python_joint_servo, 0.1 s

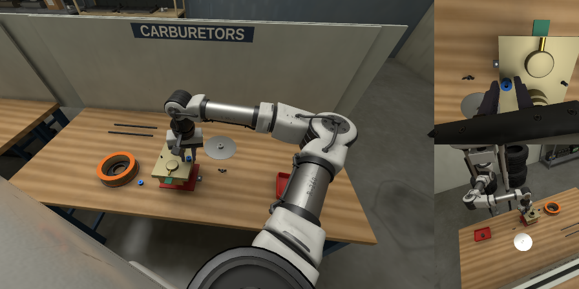R joints 15 95 -88 116 -85 88 -112, 562 304 136, 0 1 -100, -54 84 1, 27. Torso joints 647. Base. Head 26 47. Camera 242 35 639, 61 30 -73, 44 -90 0
arm.servo_j([0.262, 1.664, -1.544, 2.021, -1.475, 1.544, -1.953])
arm.gripper.move(0.027)
torso.move(0.647)
base.move(0.000, 0.000, 0.000)
head.move(0.450, 0.819)

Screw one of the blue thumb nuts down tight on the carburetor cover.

arm.servo_j([0.261, 1.647, -1.536, 2.017, -1.482, 1.560, -2.469])
head.move(0.453, 0.819)
